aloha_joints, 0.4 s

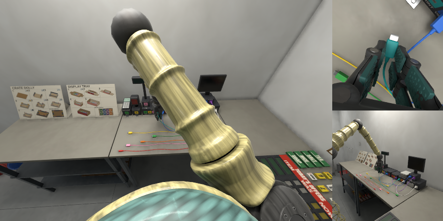R joints 123 -11 -18 101 47 -30 -44, 756 -287 84, 5 0 -100, 1 -100 0, 17. Torso joints 728. Base. Head -27 42. Camera 125 -38 763, 66 -34 -67, -46 -89 0
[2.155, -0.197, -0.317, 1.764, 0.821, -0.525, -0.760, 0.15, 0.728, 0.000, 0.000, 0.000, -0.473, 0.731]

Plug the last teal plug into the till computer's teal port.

[2.055, -0.229, -0.401, 1.629, 0.860, -0.594, -0.346, 0.00, 0.728, 0.000, 0.000, 0.000, -0.473, 0.732]
